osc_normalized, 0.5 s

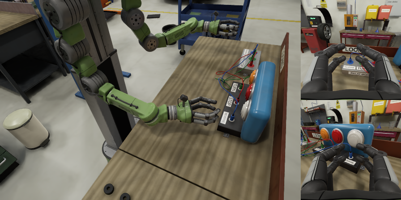R 586 -92 971, 86 51 -2, 51 -86 1, 26, tips 19 -21 147, 18 21 147, -18 21 147, -18 -22 147. L 538 514 1041, 99 12 -1, 12 -99 0, 27, tips 18 21 147, 18 -22 147, -18 -21 147, -18 21 147. Base. Camera 651 -608 1513, -42 59 -69, 87 48 -11

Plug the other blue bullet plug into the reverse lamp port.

[-0.080, -0.047, 0.085, 0.000, 0.000, 0.000, 0.58, 0.000, 0.000, 0.000, 0.000, 0.000, 0.000, 0.000, 0.000, 0.000, 0.000, 0.000, 0.000, 0.002, 0.000, -0.001, 0.000, 0.000, 0.000, 0.57, 0.000, 0.000, 0.000, 0.000, 0.000, 0.000, 0.000, 0.000, 0.000, 0.000, 0.000, 0.000, 0.000, 0.000, 0.000]
